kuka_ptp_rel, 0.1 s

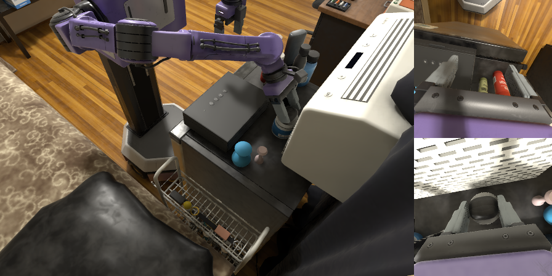R joints 109 1 62 66 66 68 53, 673 31 913, 59 0 -81, 0 -100 0, 56. L joints 163 25 41 123 -12 -76 75, 370 111 999, 0 0 -100, 0 100 0, 94. Torso joints 663. Camera 792 -516 1525, -35 42 -84, 77 64 0

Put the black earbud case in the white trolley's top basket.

R: PTP_REL {A1 1.10, A2 0.89, A3 0.34, A4 0.97, A5 0.39, A6 0.67, A7 -0.66}
R: GRIP(46.3)
